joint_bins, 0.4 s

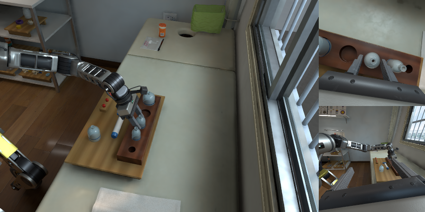R joints 42 26 -10 98 -61 87 -60, 424 -90 980, -17 98 -7, 95 18 25, 110. L joints 59 45 -46 73 -131 81 32, 612 381 764, 42 12 -90, 28 -96 0, 52. Torso joints 242. Base. Camera 942 -212 1510, -28 66 -69, 90 43 5

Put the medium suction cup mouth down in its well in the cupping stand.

128 128 128 128 128 128 128 255 116 154 137 202 145 159 157 134 128 128 128 128
